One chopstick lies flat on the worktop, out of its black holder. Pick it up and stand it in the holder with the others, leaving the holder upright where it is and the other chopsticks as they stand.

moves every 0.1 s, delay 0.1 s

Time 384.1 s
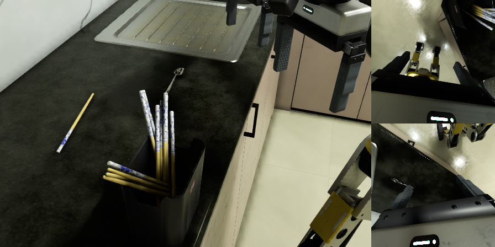C536 R530596466500600500545500411110e562559529 L540579382500600500455500589110e584536326

hold
Re495506500
Re489515501
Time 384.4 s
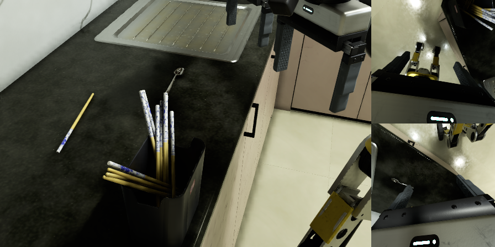C536 R530596466500600500545500411110e561560529 L540579382500600500455500589110e584536326

Re485520500
Re484521499
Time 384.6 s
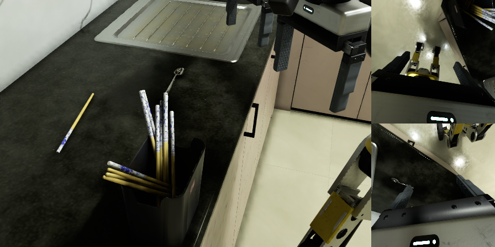C536 R530596466500600499545500411110e558564529 L540579382500600500455500589110e584536326

Re486518498
R495503501500502500460 L501500498
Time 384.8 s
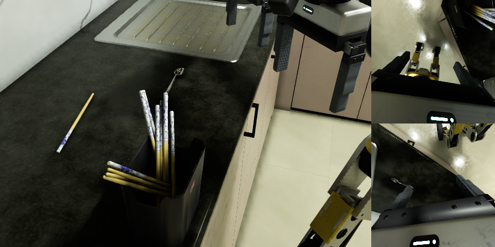C536 R530596466500600499545500411110e555568529 L540579382500600500455500589110e584536326

R487507503500507500460 L503500495
R477512505500512501460 L505500490
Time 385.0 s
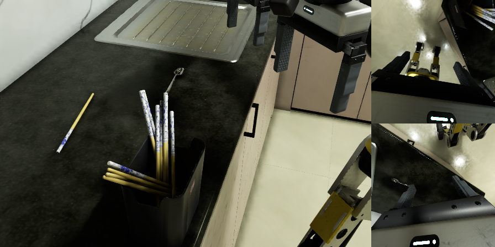C536 R528598467500600499541500409070e555568529 L541579381500600500455500589110e584536325

R467516505499516501465 L507500485
R462517503499518501500 L510500480
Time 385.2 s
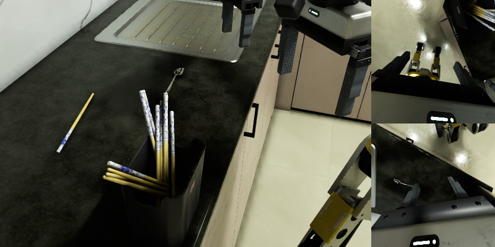C536 R521601468499600499530499405070e555568529 L542579378500600500455500589110e586536322

R461517501499519501500 L513500475
R461516498499519502500 L515500471
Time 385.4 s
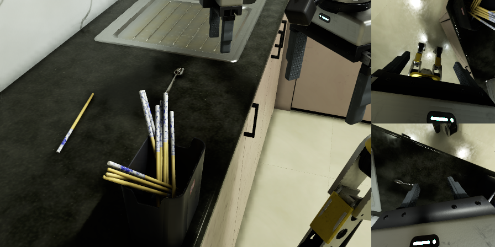C536 R513605468499600498516498401058e550571527 L545579373500600500455500589110e589538318

R461515496499519502500 L516500470
R461514493499519502500 L516500469e524505478
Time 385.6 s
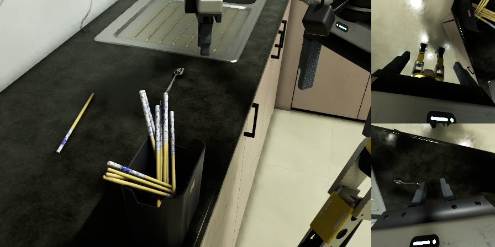C536 R504608468498600498502498400035e544578525 L548579366500600500455500589110e594539312

R461514491499520501500 L516500468e525505479
R462513490499520501500e474524479 L516499469
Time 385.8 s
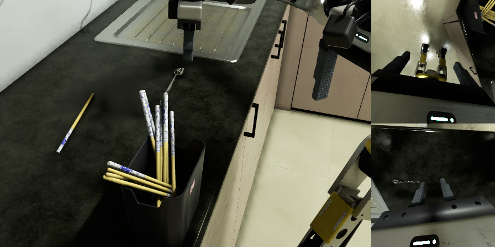C536 R496611466497600497487497401035e537586520 L552579359500600500455500589110e600540307

R463512488499519502500e478513480 L515500471
R463510486498519502500e479509479 L514500474
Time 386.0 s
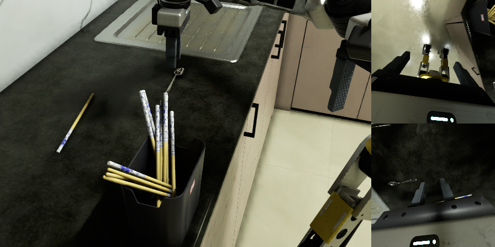C536 R488614464496600497473496404035e533589516 L555579353500600500455500589110e605542303

R463511485498519501500e480505479 L512500477
R464511485498519501500e481502479 L509500482
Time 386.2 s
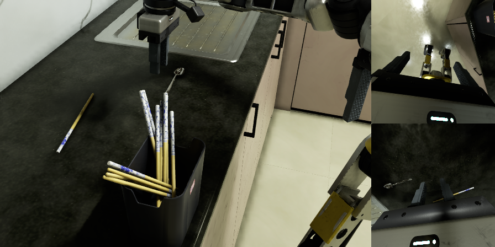C536 R480617461496600496460495409035e528590511 L558579348500600500455500589110e609544301

R465509483498519502500e481506476 L506500488
R466509482498519502500 L503500494
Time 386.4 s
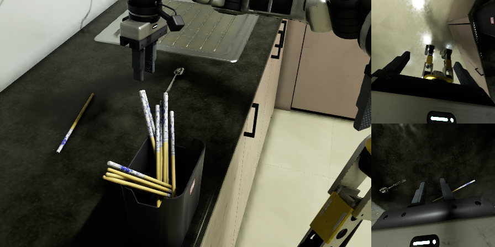C536 R472619457494600496447493415035e524591506 L559579345500600500455500589110e611545299

R466509482498519501500 L501500498
R467509482498519501500
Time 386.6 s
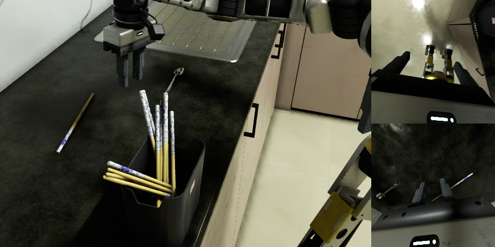C536 R465621454493600495436492424035e520593500 L559579344500600500455500589110e611545299

R469509481498520501500 L500500500
R471508482497520501500
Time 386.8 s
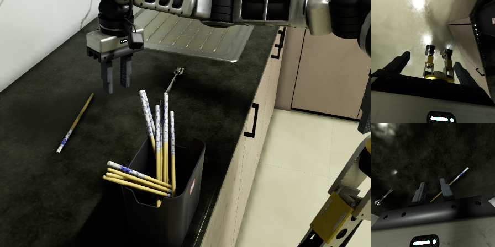C536 R458623450493600495425491434035e516594493 L559579344500600500455500589110e611545299

R472508482497519501500
R473509482497519501500
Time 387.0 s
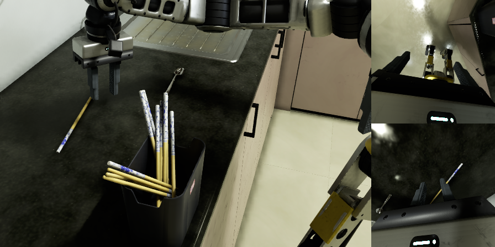C536 R452625446492600494416490446035e514594487 L559579344500600500455500589110e611545299

R474509482497519501500
R476509484498519501500
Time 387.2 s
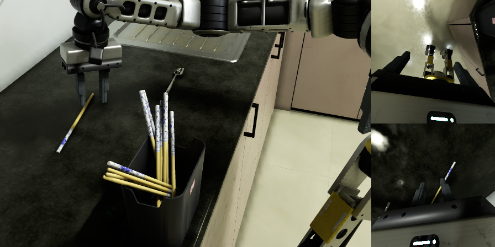C536 R447627442491599493410489459035e511594481 L559579344500600500455500589110e611545299

R477509485498519501500
R479509485497519501500
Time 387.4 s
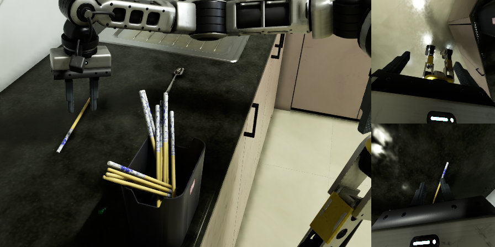C536 R442629439490599494405489472035e510593475 L559579344500600500455500589110e611545299

R481510487496519501500
R482510489497519501500
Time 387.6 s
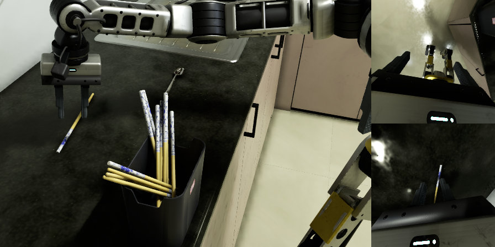C536 R438632437489599492402488486035e509592469 L559579344500600500455500589110e611545299

R484511491497519500500
R488510492497517500500
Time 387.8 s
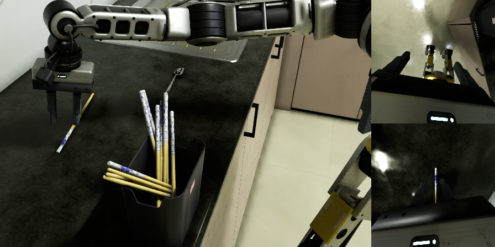C536 R434634435488599492401488501035e508590463 L559579344500600500455500589110e611545299

R492509495498513501500
R495505498499508501500
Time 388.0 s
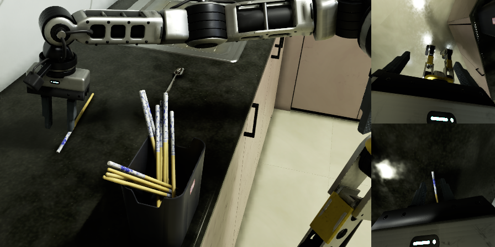C536 R432636433487599492401488511035e508589460 L559579344500600500455500589110e611545299

hold
R499500500
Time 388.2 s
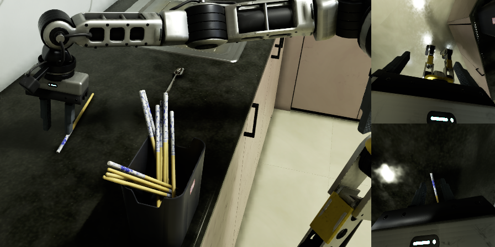C536 R432637433487599492402488514035e508589460 L559579344500600500455500589110e611545299

hold
hold
R500510499500500500493
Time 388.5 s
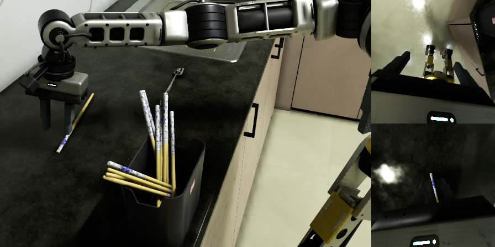C536 R432637433487599492402488514035e508589460 L559579344500600500455500589110e611545299

R499520499500500500488
R499523499
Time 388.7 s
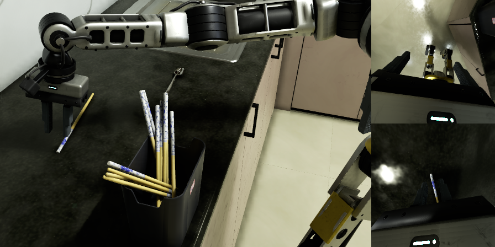C536 R432641433487599492402488514023e508591459 L559579344500600500455500589110e611545299

R499519499499500500494
R500515500
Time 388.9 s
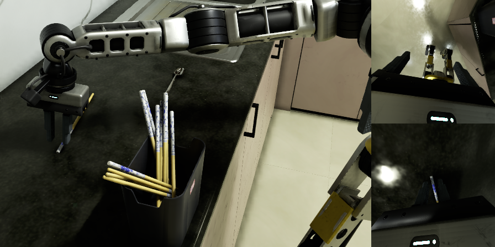C536 R431645433487599491402488514017e508592458 L559579344500600500455500589110e611545299

R500511500
R500507500
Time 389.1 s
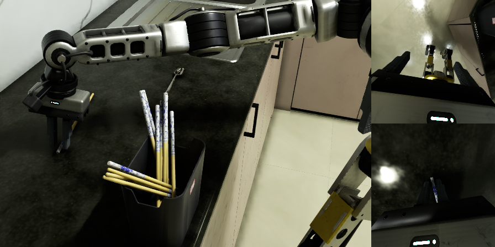C536 R432648433487599491402488514017e508593457 L559579344500600500455500589110e611545299

R500504500
hold
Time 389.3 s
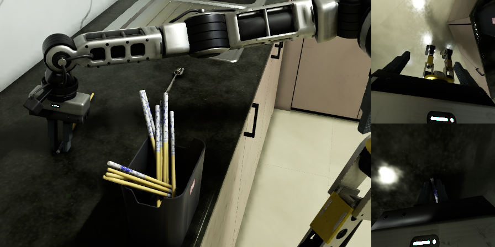C536 R432648433487599491402488514017e508593457 L559579344500600500455500589110e611545299

hold
R500502500501500500483
hold
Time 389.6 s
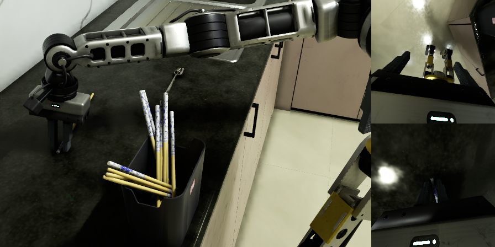C536 R432648433487599491402488514017e508593457 L559579344500600500455500589110e611545299

hold
hold
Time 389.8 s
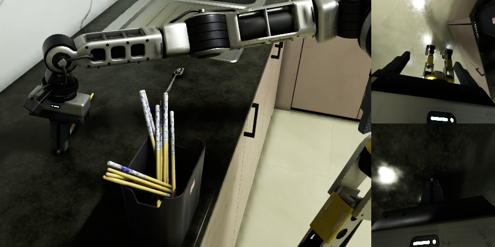C536 R432648433486599492402488514006e508593457 L559579344500600500455500589110e611545299

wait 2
R500489500499500500500
R501475499497500501500
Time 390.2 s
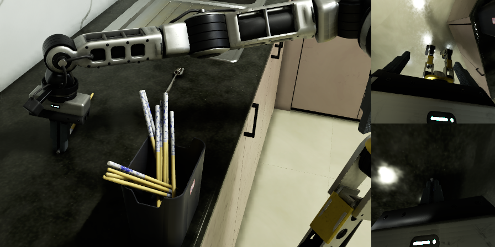C536 R432648433487599492402488514006e508593458 L559579344500600500455500589110e611545299

R503459496495499502500
R507450493494498502500
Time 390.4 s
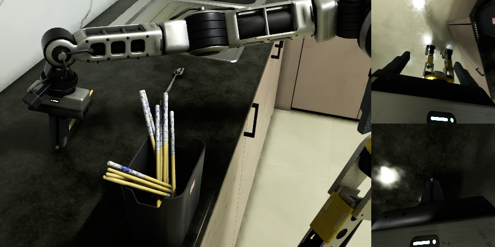C536 R432641433485598489402487515006e508592463 L559579344500600500455500589110e611545299

R510447490493498502500
R513448488493498502500
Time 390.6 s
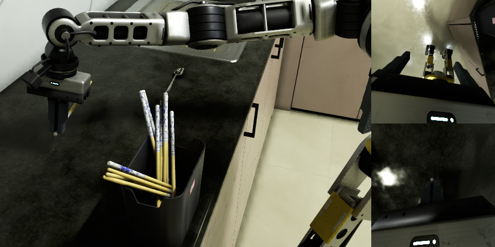C536 R433630431484597484402486513006e508590467 L559579344500600500455500589110e611545299

R515450486492498503500
R517451484491498503500
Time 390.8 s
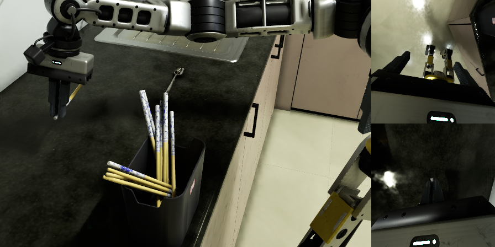C536 R436619428482596478402484513006e508588471 L559579344500600500455500589110e611545299

R520452483491498502500
R522453481491497503500
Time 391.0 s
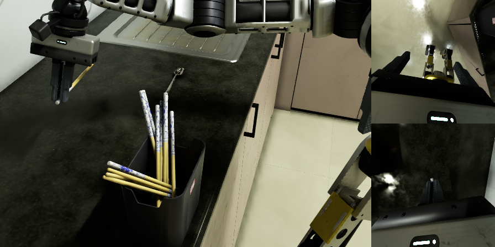C536 R440608424480594472402483513006e509586473 L559579344500600500455500589110e611545299

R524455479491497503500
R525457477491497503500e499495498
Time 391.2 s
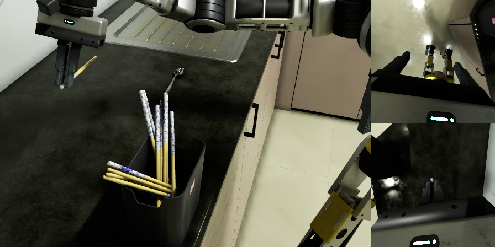C536 R445598420478591465403481512006e509585474 L559579344500600500455500589110e611545299

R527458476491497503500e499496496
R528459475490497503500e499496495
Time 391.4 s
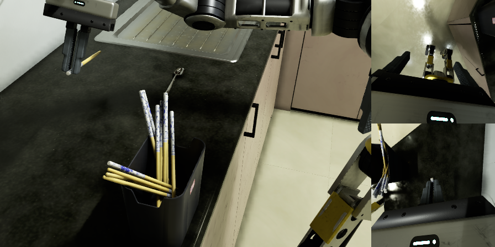C536 R451588415476588459403479511002e509584473 L559579344500600500455500589110e611545299

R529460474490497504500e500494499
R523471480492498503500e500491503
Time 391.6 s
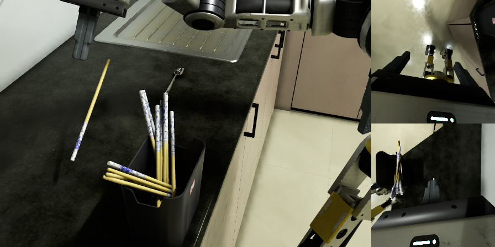C536 R457579410475584452403477511000e508583473 L559579344500600500455500589110e611545299

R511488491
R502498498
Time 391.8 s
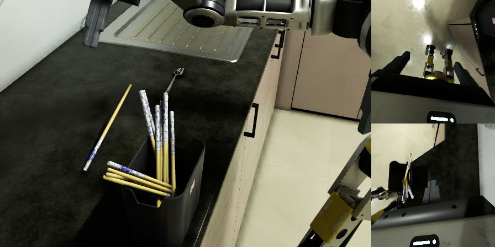C536 R462574406474581448404476511000e508581474 L559579344500600500455500589110e611545299

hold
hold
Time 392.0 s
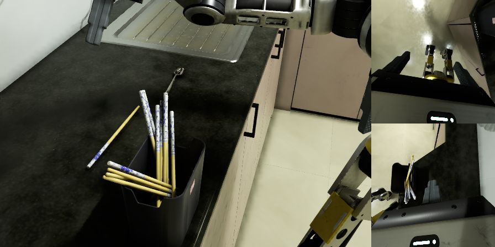C536 R462574406474581447404476511000e508581473 L559579344500600500455500589110e611545299

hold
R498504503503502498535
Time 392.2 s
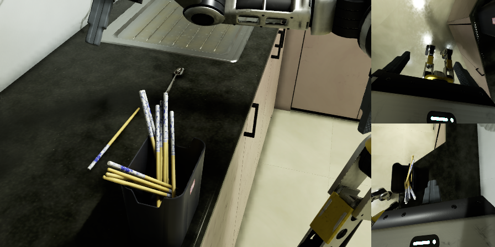C536 R462574406474581447404476511000e508581473 L559579344500600500455500589110e611545299

R495509507506503495500
R492510511509505492500e500488494
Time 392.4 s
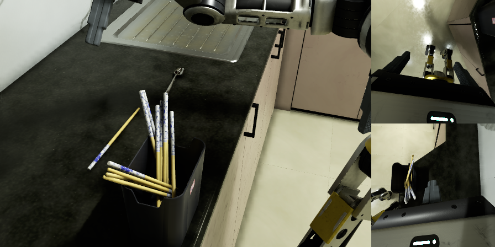C536 R461575407475583450403478512013e508580473 L559579344500600500455500589110e611545299

R490509514511506491500e500480495
R489510516512507490500e500478492
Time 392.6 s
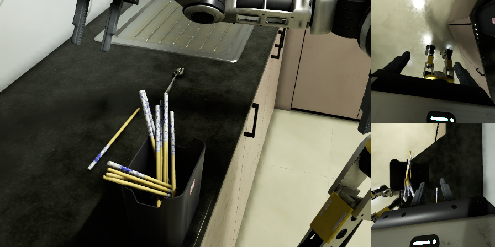C536 R459577409479588457402483514035e508576471 L559579344500600500455500589110e611545299

R489513516513507491500e501481491
R490523515513507491500e501487493
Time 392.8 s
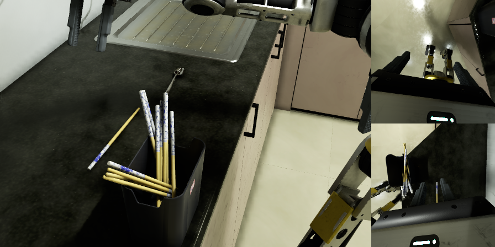C536 R457580413484593466402490518035e508572469 L559579344500600500455500589110e611545299

R491533514512508492500e500493497
R492543512511507493500e501503501
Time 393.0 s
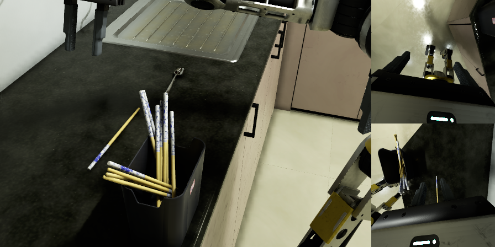C536 R455585416489597476403494522035e508570468 L559579344500600500455500589110e611545299

R494547510509505495500
R496550507507504496500
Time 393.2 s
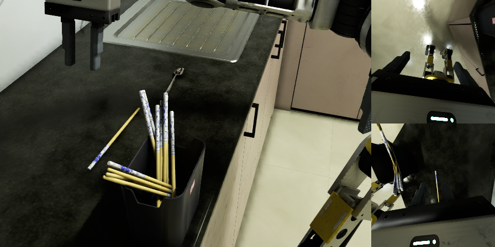C536 R453595418493598484404497527035e508573468 L559579344500600500455500589110e611545299

R497550506506504496500
R498550505506504497500
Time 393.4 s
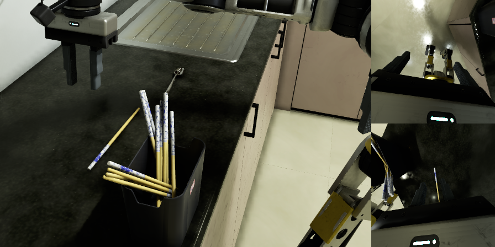C536 R453606420495599489404498529035e508577469 L559579344500600500455500589110e611545299

R499549503505503498500
R499549503504502498500
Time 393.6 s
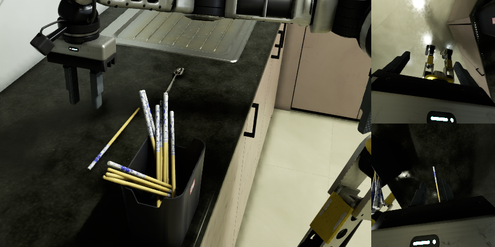C536 R452617421497600494405499532035e508582468 L559579344500600500455500589110e611545299

R499548503504502498500
R500539502503502499500
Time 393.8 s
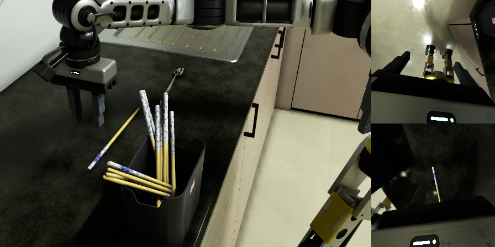C536 R452628421499600497406500534035e508586468 L559579344500600500455500589110e611545299

R500527500502501499500
R500514500
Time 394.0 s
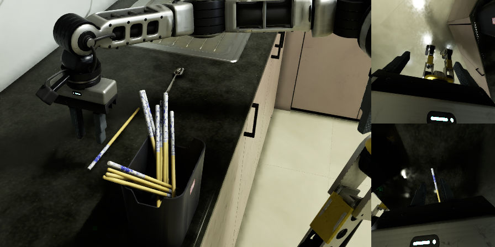C536 R452635422500600499406500535035e508588467 L559579344500600500455500589110e611545299

hold
hold
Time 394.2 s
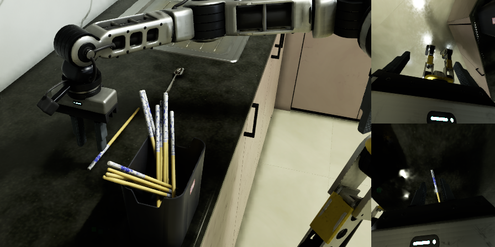C536 R452638422500600500406500535035e508589467 L559579344500600500455500589110e611545299

hold
hold
